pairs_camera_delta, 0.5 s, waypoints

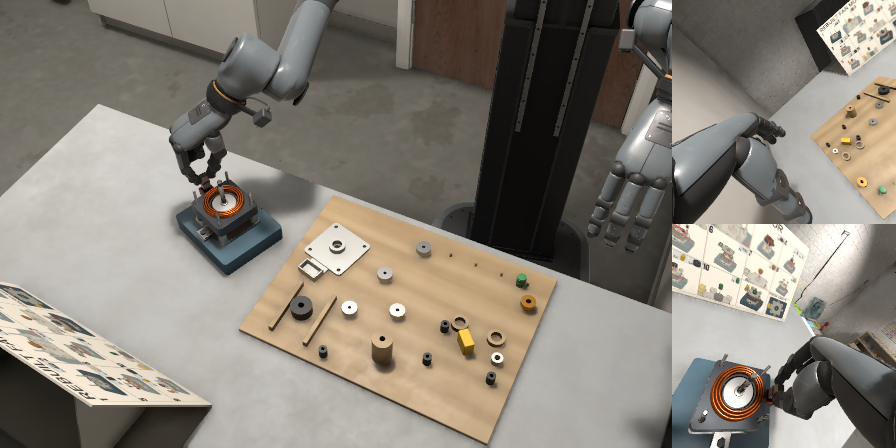R -227 -86 1285, 1 66 75, -95 23 -20, 1, tips 17 34 123, 24 57 125, 6 45 63, -14 43 56. L 356 -29 946, 3 64 77, 56 -65 52, 96, tips 17 13 122, 29 -106 123, 6 -107 125, -18 -107 121. Base. Camera 1038, -3 -64 -77

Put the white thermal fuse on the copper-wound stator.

R: position x=-1 y=+3 z=+6 rotation rx=+1.6 ry=+0.1 rz=+0.3 grip=-1 thumb thumb_x=+3 thumb_y=+13 thumb_z=-4 index index_x=-1 index_y=-13 index_z=-5 middle middle_x=+0 middle_y=+0 middle_z=+0 ring ring_x=+0 ring_y=+0 ring_z=+0 | L: position x=+0 y=+0 z=+0 rotation rx=+0.0 ry=-0.1 rz=+0.0 | base forward=+0 left=+0 turn_left=+0.0
